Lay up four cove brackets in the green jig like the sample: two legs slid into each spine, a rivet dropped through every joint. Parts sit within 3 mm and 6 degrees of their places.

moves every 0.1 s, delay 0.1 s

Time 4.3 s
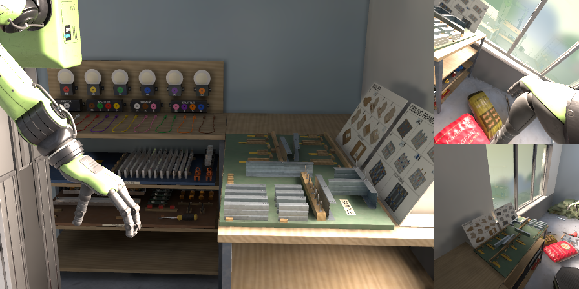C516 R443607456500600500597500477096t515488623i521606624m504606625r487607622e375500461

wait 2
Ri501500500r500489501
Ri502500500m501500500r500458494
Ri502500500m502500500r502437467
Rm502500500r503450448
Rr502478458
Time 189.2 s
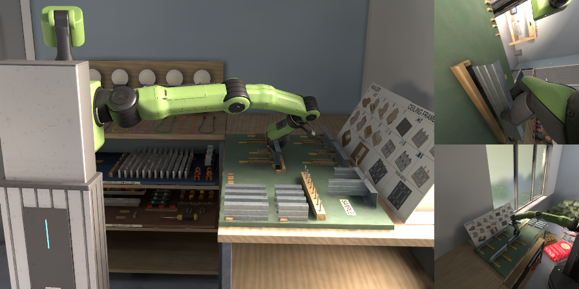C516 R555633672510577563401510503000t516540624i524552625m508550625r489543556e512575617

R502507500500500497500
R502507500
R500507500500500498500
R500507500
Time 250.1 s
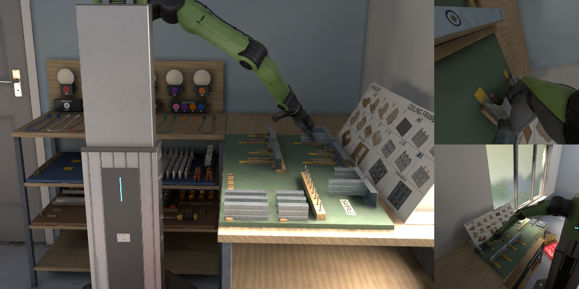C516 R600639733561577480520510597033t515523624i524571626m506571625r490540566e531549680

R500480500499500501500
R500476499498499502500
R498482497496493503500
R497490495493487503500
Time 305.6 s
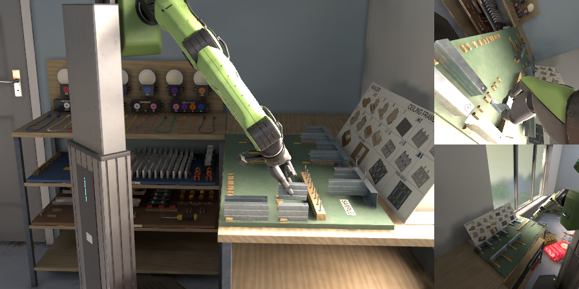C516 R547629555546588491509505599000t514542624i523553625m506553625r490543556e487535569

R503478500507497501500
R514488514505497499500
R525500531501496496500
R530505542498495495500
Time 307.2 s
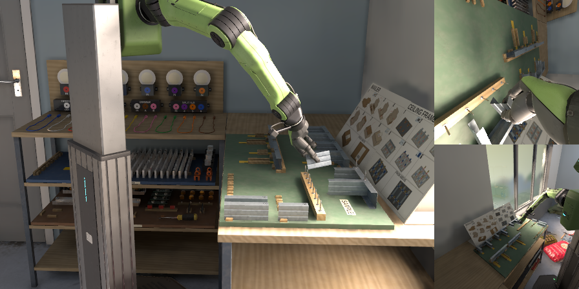C516 R576623605567571478496533594000t514542624i523553625m506553625r490543556e505521575

R505498523505515491500
R506498525507517492500
R505497526508517494500
R505496528508516495500
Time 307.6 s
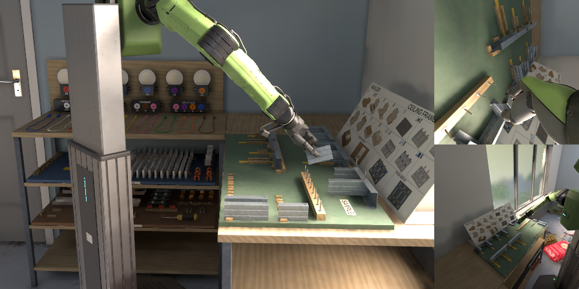C516 R578621614568565467522525594000t514542624i523553625m506553625r490543556e498533574

R505496531508517496500
R505496533509517497500
R504495535509517498500
R503493537509517500500
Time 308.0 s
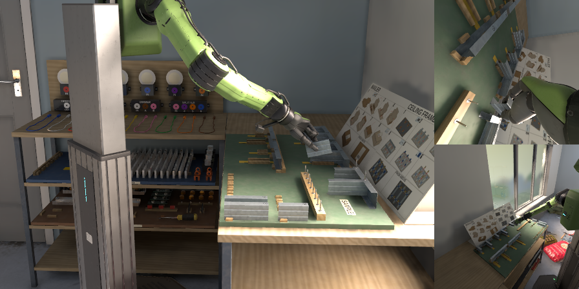C516 R580620627562567459546511588000t514542624i523553625m506553625r490543556e492550579

R501491539509517502500
R499491539509516504500
R496490539508514505500
R493489538507513507500
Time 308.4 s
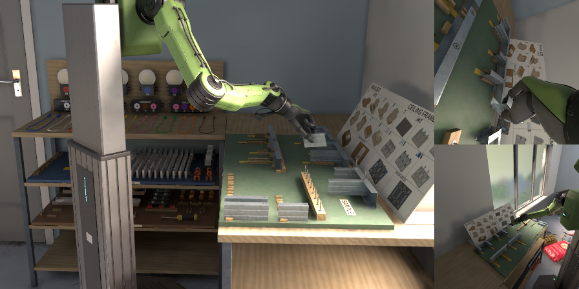C516 R579617644548575454567502575000t514542624i523553625m506553625r490543556e490567593

R490488536505512508500
R490490528504508507500
R491493519502505505500
R495496509501503503500
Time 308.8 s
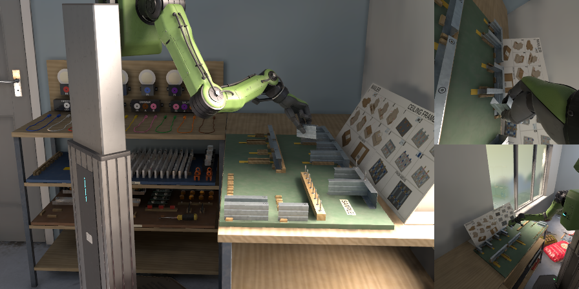C516 R575612657534582454577505564000t514542624i523553625m506553625r490543556e491577609

hold
R500500500
hold
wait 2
B500500503
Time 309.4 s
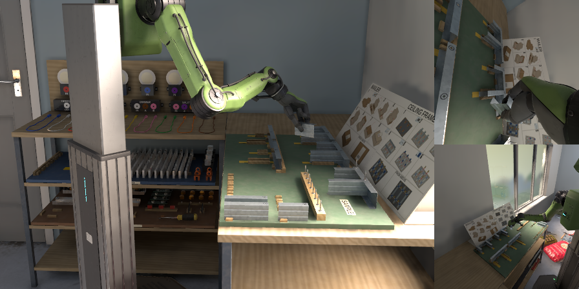C516 R574612659531583454578506563000t514542624i523553625m506553625r490543556e491579613

B500500511
Ri499492497 B500500524
R500500502 B500500537
B500500548
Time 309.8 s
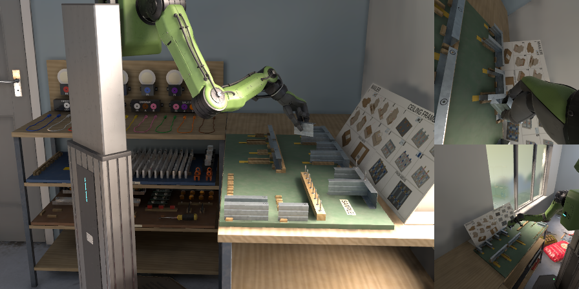C516 R574612664533583455575506565000t514542624i523553625m506553625r490543556e493579615

B500500557
R499499501 B500500565
R499499501500500500500 B500500571
B500500575
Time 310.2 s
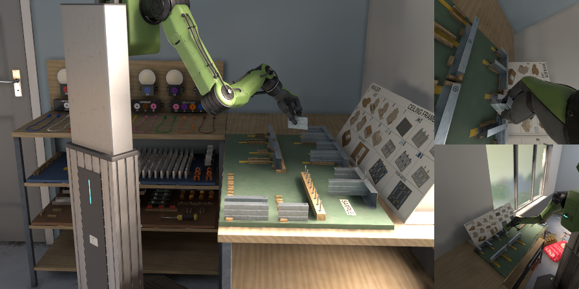C516 R572612690540583461563506577000t514542624i524553625m506553625r490543556e500579629

B500500577
B500500577
B500500575
B500500570
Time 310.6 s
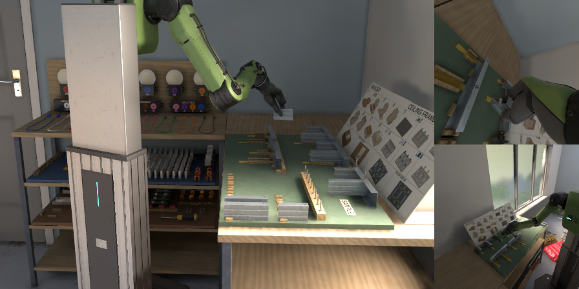C516 R562612726547583471544506590000t514542624i524553625m506553625r490543556e506579649

B500500563
B500500555
B500500545
R500500499 B500500534
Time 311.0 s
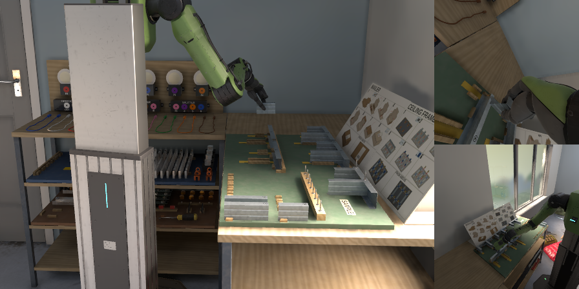C516 R548612752552583481526506596000t514542624i524553625m506553625r490543556e508579666

B500500522
B500500510
R501500499
hold
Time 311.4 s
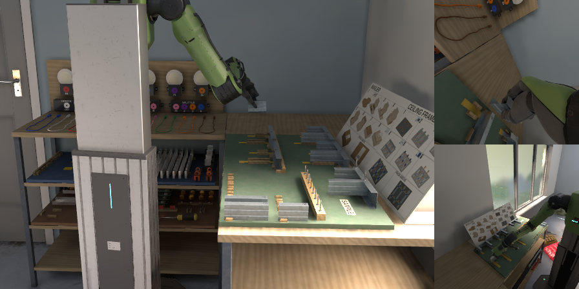C516 R541612762553583485519506598000t514542624i524553625m506553625r490543556e508579673

hold
hold
hold
hold
hold
